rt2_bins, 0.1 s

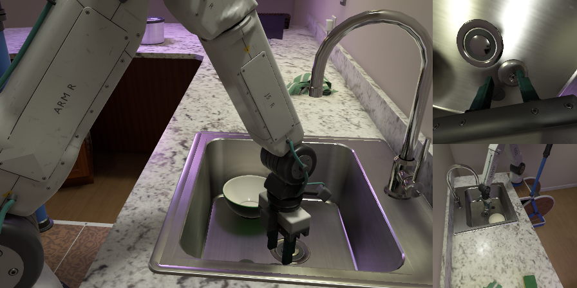R 640 254 52, 0 1 -100, 54 -84 0, 42. Camera 570 -387 610, -9 89 -44, 99 10 0

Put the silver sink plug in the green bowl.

0 128 127 122 128 128 128 157
